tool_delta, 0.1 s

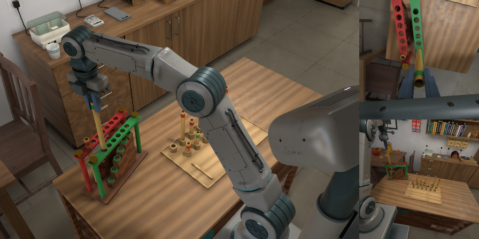R -260 696 785, 0 100 0, 88 0 -47, 16. Base. Camera 1119, 0 69 72, 100 0 0

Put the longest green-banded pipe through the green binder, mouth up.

R500500504500500500494 B500500500
